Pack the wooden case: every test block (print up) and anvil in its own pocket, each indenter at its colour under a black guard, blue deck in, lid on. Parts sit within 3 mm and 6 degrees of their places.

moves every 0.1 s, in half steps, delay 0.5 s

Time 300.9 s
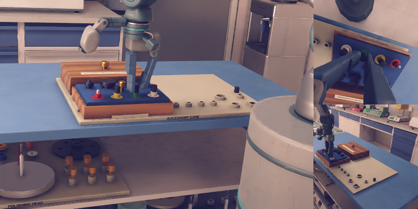C520 R491597551500600499406500467018e541460516

R495474496
R498468495
R504464499
R514460507
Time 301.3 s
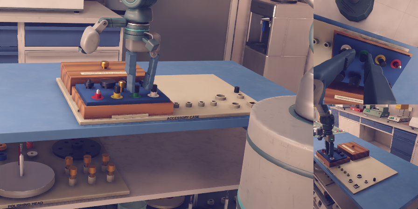C520 R491598552500600499406500467029e541460516

R531466521
R551478535
R568490547
R582496557
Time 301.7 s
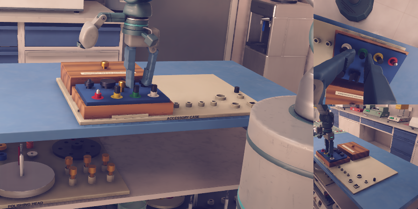C520 R491594551500600500406500467029e543458515

R588498563
R592498564
R592498564
R592498564
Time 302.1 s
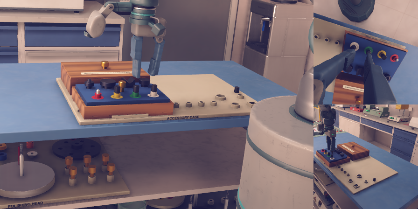C520 R496588555500600499406500467029e548455515

R590498564
R590500564
R590506564
R592514564
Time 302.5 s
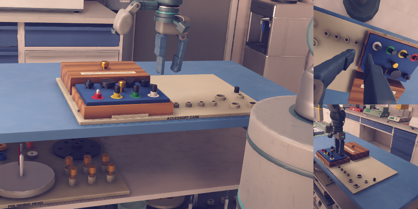C520 R513587568499600499406499467029e557453520

R591520566
R591524566
R590530564
R590532564
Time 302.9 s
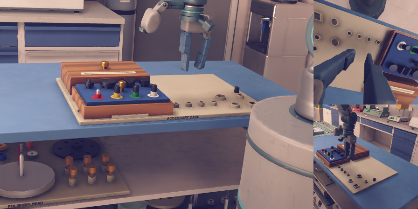C520 R531588581499600499406499467029e565453527

R585534560
R578532555
R561532543
R541530529
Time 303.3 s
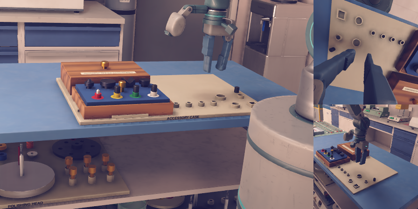C520 R549592594499600499406499467029e573456536

R523526514
R509518505
R503510499
R499504497
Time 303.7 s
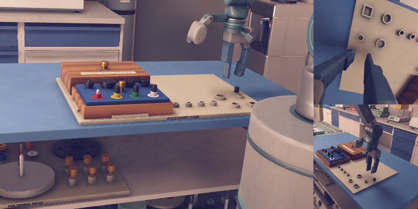C520 R566599607499600499406499467029e580463546

hold
hold
hold
hold
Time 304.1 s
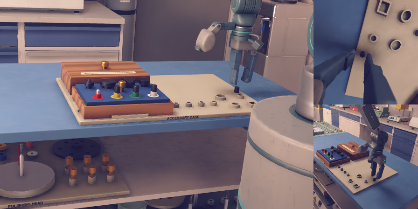C520 R572604611500600499406499467029e583467551

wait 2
R503500499
R502506501502498501500
R502520501
R501530498
R503526499
R504510499
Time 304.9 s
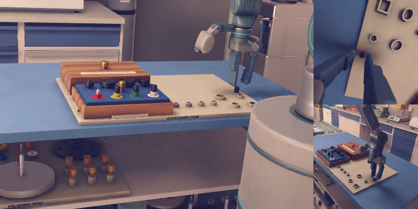C520 R571605611500600499406500467029e582468551

R505500498
hold
hold
hold
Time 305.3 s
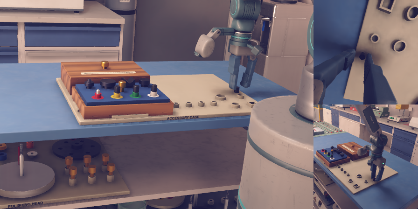C520 R571609611500600500406500466029e582470553

R503498499500500500483
hold
hold
R501496498
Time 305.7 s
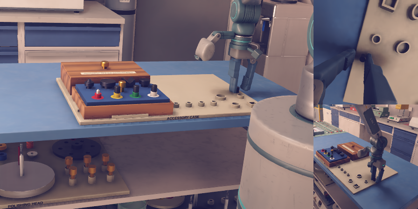C520 R572611611500600500406500466029e582471554

hold
hold
R501494498500500500497
R501488498
R496474494
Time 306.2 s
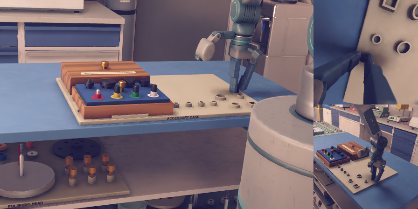C520 R572611612500600500406500466015e582471554

R487458489
R470446478
R449446464
R431452449
R417456442
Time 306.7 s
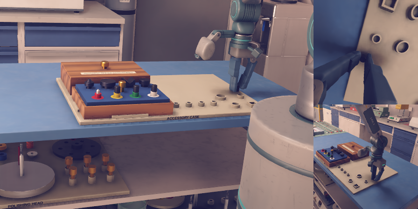C520 R572610612500600500406500466015e582471554

R408458437
R406462436
R406468436
R409472435
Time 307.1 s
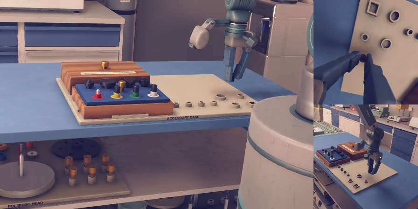C520 R564600607500600500406500466015e580464547

R409476435
R406478436
R406484436
R406488436
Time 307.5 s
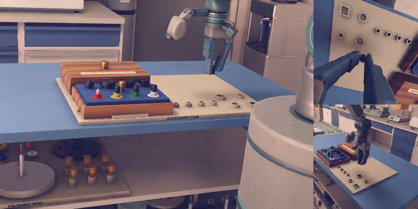C520 R546592595501600501406501466015e572458537

R408490437
R408494437
R406496436
R407498434
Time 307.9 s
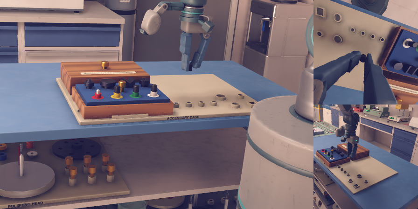C520 R527588582501600500406501466015e564454528

R407498434
R408498437499502502500
R408496437
R408498435
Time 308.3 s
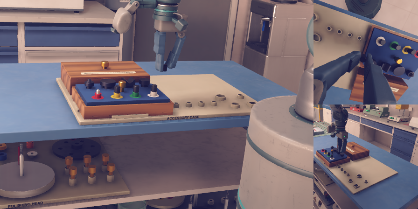C520 R508587570501600500406501466015e555455522

R411500439
R422506445
R439514457
R459522471
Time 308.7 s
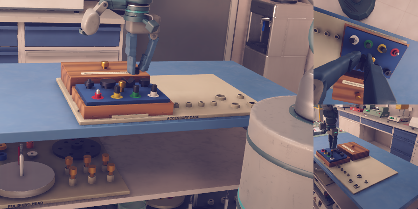C520 R489587557501600500406501467015e545457516

R478522484
R493518491
R501510496
hold
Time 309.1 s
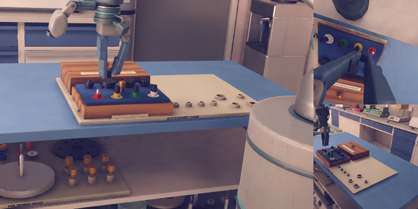C520 R471588546501600500406501467015e536462511

R503500499
hold
hold
hold
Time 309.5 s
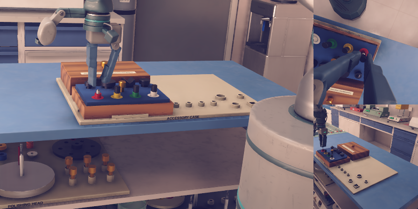C520 R467592543500600500406500467015e531465510

hold
hold
R503498499
R502500501498498499500
R503506499
